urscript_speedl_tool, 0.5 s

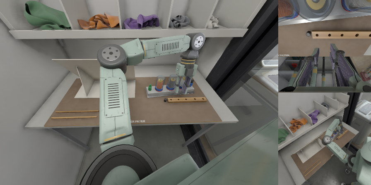R 241 383 378, 1 96 -29, 100 0 2, 30. Base. Head -24 47. Camera 1307, 0 73 68, 100 0 0

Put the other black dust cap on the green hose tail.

speedl(in_tool([-0.002, -0.052, 0.020, -0.21, 0.01, -0.68]), a=5)
rq_move(190)
set_base([0.000, 0.000, 0.000])
set_head([0.00, 0.00])
